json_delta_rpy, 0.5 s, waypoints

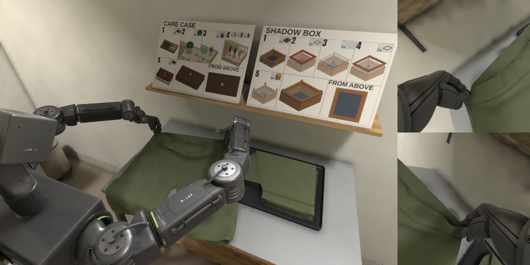R 701 -260 113, -5 16 -99, 94 34 0, 0, tips 14 35 105, 19 45 106, 3 40 106, -10 38 102, -24 40 92. L 657 88 112, -3 -21 -98, -99 14 0, 0, tips 18 -47 98, 18 -55 106, 4 -46 104, -11 -44 102, -23 -46 92. Base. Camera -71 -486 782, 72 34 -60, 40 -92 -3

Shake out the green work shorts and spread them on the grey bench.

{"right": {"position": {"x": -0.1, "y": 0.0, "z": 0.3}, "thumb": {"thumb_x": 6.5, "thumb_y": 47.3, "thumb_z": -34.6}, "index": {"index_x": -5.1, "index_y": -30.3, "index_z": -17.4}, "middle": {"middle_x": 1.9, "middle_y": -15.5, "middle_z": -10.6}, "ring": {"ring_x": 0.0, "ring_y": 0.7, "ring_z": 0.9}, "little": {"little_x": 0.2, "little_y": 0.8, "little_z": -0.1}}, "left": {"position": {"x": -0.1, "y": 0.2, "z": 0.3}, "thumb": {"thumb_x": 0.9, "thumb_y": -24.8, "thumb_z": -20.1}, "index": {"index_x": -1.9, "index_y": 29.6, "index_z": -14.0}, "middle": {"middle_x": -0.5, "middle_y": 8.3, "middle_z": -4.4}}, "base": {"forward": -0.1, "left": -0.1, "turn_left": 0.0}}
